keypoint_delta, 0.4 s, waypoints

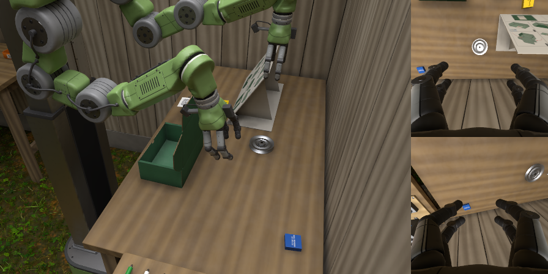R 61 585 717, 34 94 5, 34 -17 93, 60, tips 18 -38 147, 18 38 147, -18 38 147, -18 -38 147. L 232 515 1042, 0 100 0, 31 0 95, 115, tips 18 65 147, 18 -65 147, -18 -65 147, -18 65 147. Base. Camera 1640, 0 61 79, 100 0 0

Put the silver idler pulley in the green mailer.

R500500500499501496502499504t500499501i500500500m500500500r500500500 L497660503500500504498499496t500501500i500500500m500501500r500500500 B500500500
